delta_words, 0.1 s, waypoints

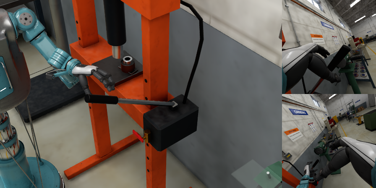R -540 671 1002, 87 36 35, 37 -1 -93, 96, tips 15 -12 123, 21 106 124, 4 106 125. L -167 903 1042, 48 63 -60, -71 69 15, 83, tips 15 2 125, 21 -96 126, 4 -96 125. Camera 2135, -2 66 75, 100 3 0

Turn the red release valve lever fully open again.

R up 1 near 1 L left 15 down 14 away 35 tipaway 7 ccw 9 tipright 4 close 3t500497500i500501500m500502500
